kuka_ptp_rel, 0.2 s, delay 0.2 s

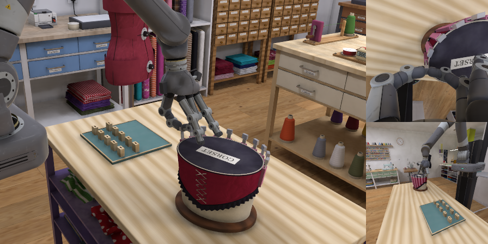R joints -22 30 -37 114 -1 46 54, 541 -120 995, 0 -18 -98, 8 -98 18, 2, tips 0 -15 157, 30 108 170, 0 11 159, -30 94 176. Torso joints 820. Base. Camera -201 -898 1520, 63 65 -42, 73 -68 4

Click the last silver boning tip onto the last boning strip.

PTP_REL {A1 0.31, A2 0.65, A3 0.40, A4 -0.04, A5 0.58, A6 -0.65, A7 0.02}
GRIP(0.0)
